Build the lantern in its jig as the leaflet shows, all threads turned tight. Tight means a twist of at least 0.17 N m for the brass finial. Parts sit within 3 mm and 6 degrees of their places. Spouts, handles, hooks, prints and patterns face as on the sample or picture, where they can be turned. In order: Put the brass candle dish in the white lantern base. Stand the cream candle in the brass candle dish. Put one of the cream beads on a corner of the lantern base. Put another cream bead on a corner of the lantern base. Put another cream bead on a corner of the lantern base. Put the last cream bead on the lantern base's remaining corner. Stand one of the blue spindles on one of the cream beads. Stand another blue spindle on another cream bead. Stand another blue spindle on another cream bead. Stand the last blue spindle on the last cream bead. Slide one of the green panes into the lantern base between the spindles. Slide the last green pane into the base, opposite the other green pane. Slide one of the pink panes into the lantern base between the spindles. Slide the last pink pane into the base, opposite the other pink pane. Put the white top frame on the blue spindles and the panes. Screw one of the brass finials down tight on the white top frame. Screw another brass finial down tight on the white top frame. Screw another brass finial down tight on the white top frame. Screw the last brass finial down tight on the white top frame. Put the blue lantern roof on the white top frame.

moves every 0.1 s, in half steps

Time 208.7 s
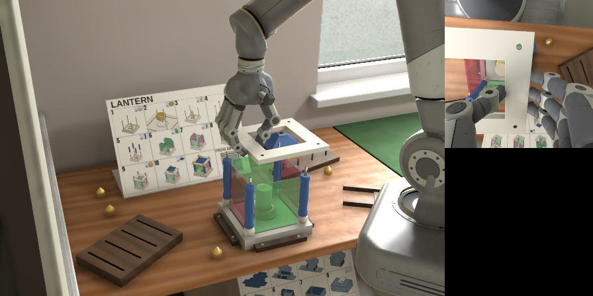C526 R511637539497600499407497463033t500468675i530524678m500524678r470524678e574515483

R465538488
R487528496500502502500
hold
R500504500500500500500
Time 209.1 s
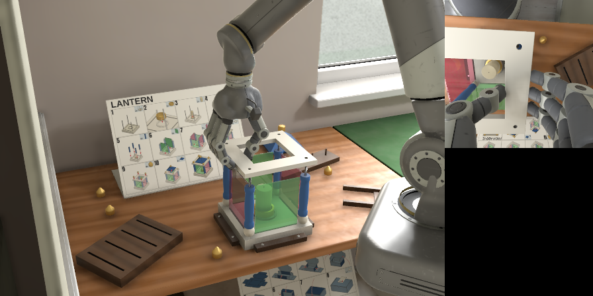C526 R506643538497600499407497464033t500468675i530524678m500524678r470524678e569517486

hold
hold
R502498500
hold
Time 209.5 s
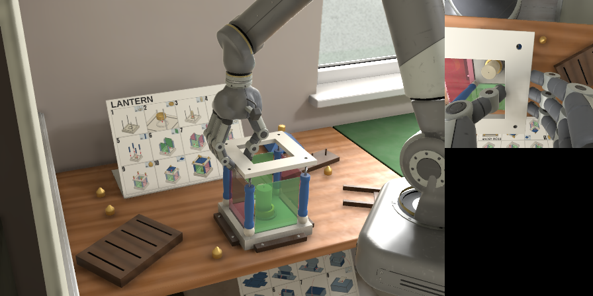C526 R506643538497600499407497464033t500468675i530524678m500524678r470524678e569517486

hold
hold
R500504502
R502510502
R502512502
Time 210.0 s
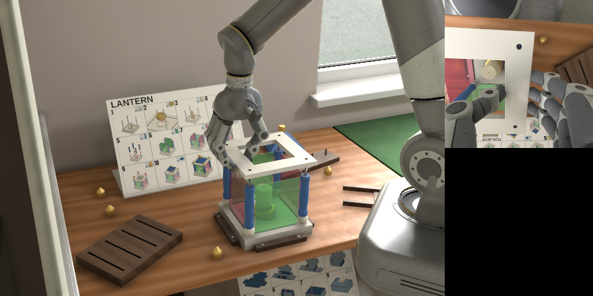C526 R506644538497600499407497464033t500468675i530524678m500524678r470524678e569517486

R502512502500500502500
R500510502
R500508500
R500504500
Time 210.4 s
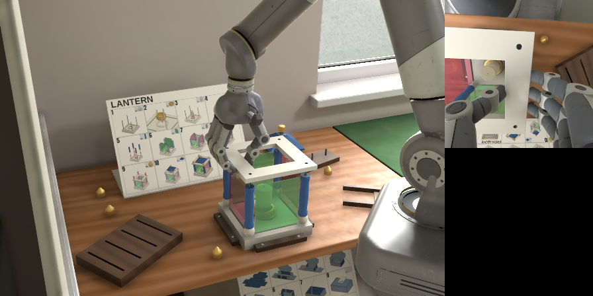C526 R506647538496600499407496464033t500468675i530524678m500524678r470524678e568517487

hold
hold
R500506500
R500512500
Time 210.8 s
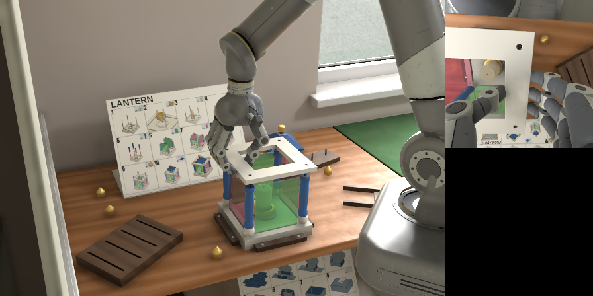C526 R506648538496600499407496464033t500468675i530524678m500524678r470524678e568517488

R500516500
R500518500
R500516500
R500510500
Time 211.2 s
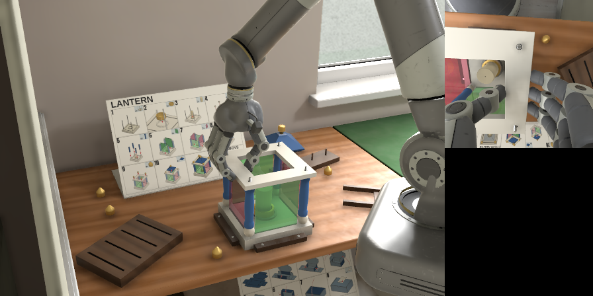C526 R506652538496600499407496464033t500468675i530524678m500524678r470524678e566518489

R502504500
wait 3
Rt500515496i500492498m500492498r500492498
Rt500501500i500499500m500499500r500499500
Rt500498500i500501500m500501500r500501500
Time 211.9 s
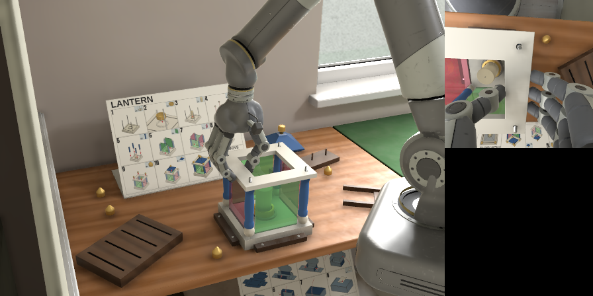C526 R507652538496600499407496464035t500467676i530525678m500525678r470525678e566518489

Rt500498500i500503500m500503500r500503500
R500502500t500497500i500504500m500504500r500504500
Rt500493500i500512500m500512500r500512500
Rt500485500i500516500m500517500r500516500
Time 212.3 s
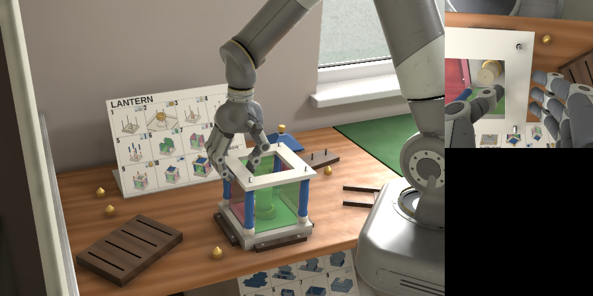C526 R507652538496600499407496464047t500462676i530532678m500532679r470532678e566519489

Rt500489500i500514500
Rt500495500
Rm500503500
R500496500
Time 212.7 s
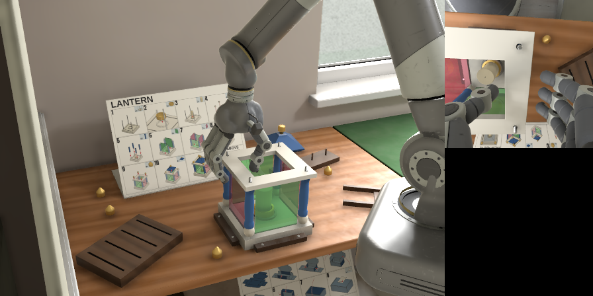C526 R507652538496600499407496464066t500454676i530543678m500543678r470543678e566519489

R500486500
R500476500
R500472500
R500474500
